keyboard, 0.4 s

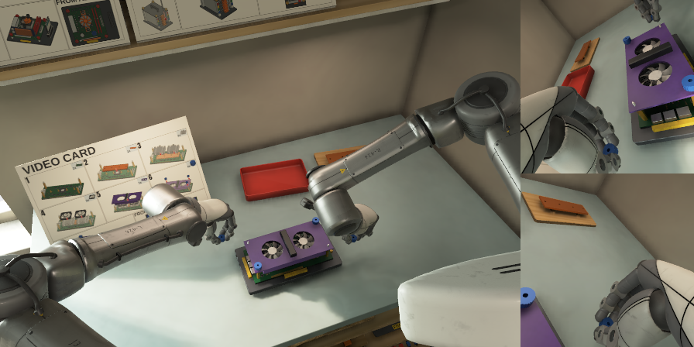R 204 844 590, 0 100 0, 73 0 68, 6, tips 17 42 133, 25 61 134, 7 66 135, -11 46 60. L -127 845 598, -1 100 0, -73 0 -68, 7, tips 17 -41 133, 25 -64 134, 6 -63 134, -11 -46 60. Base. Camera 1734, -2 72 70, 100 3 0

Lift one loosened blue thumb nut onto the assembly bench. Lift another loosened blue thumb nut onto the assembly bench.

R> d19 f19 w8 e31 x5 thumb -1 0 0 L> a22 f20 w5 e31 x7 thumb -1 1 1
